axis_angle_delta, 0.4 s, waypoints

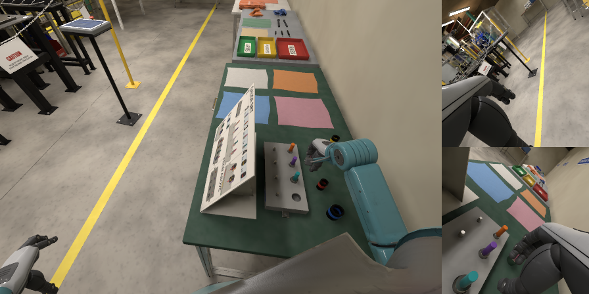R 366 -460 960, 5 -3 -100, 86 -50 6, 36, tips 16 21 124, 21 72 125, 4 73 126. L 332 332 952, 20 2 -98, -97 -10 -20, 96, tips 15 12 123, 21 -106 124, 4 -106 125. Base. Head -20 49. Camera 105 -27 1492, 62 -23 -75, -35 -94 0

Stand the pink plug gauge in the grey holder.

right position: 6.7 -8.5 -1.8; rotation: -0.18 -0.01 -0.98 1.5; gripper: 3.6; thumb: 0.0 0.0 0.0; middle: 0.0 0.0 0.0
left position: 0.0 0.0 0.0
base: 0.0 0.0 0.0
head: -0.2 0.0
